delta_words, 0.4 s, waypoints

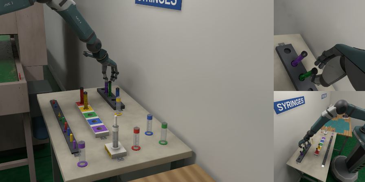R -134 477 1471, 0 100 0, 70 0 72, 27, tips 15 26 124, 24 67 125, 6 68 125. Base. Camera 597, 1 34 94, 100 -3 0

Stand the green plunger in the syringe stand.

R down 10 tipaway 0 close 11t500506500i500492500m500494500 B500500500
